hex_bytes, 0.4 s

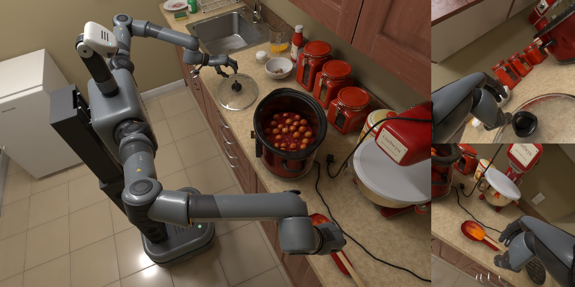R 185 791 252, -2 100 -3, 94 3 33, 29, tips 16 24 124, 26 69 124, 6 69 124, -13 40 66. L -34 869 1162, 51 86 0, -86 51 -1, 33, tips 17 -22 123, 26 -71 124, 6 -72 125, -13 -40 67. Camera 1904, -10 77 63, 99 13 0

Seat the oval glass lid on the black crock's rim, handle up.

7FF7FF800800800800B3C80080080080080080080080080080080080080E84C99E7FF7F17E8A6D800800800800800800800800800800800800
